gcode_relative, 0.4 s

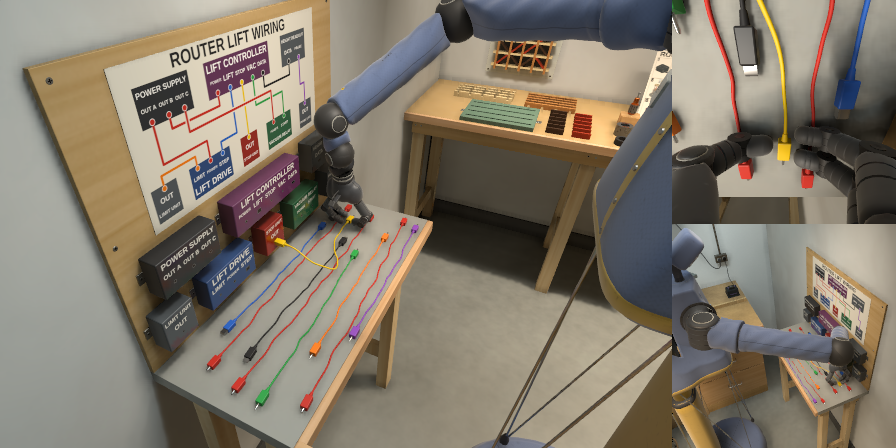R 739 -324 5, -2 -22 -97, 99 -12 1, 23, tips 0 -24 159, 15 21 159, -15 22 160. Base. Camera 335 681 768, 33 -74 -58, -91 -40 0

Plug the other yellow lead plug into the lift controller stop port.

G91 G1 X0.3 Y0.7 Z0.7 A0.0 B0.0 C0.0 S11.2
M100 (thumb) 0.0 7.7 -0.3
M100 (index) 0.0 -6.4 -1.5
M100 (middle) 0.0 -7.6 0.0
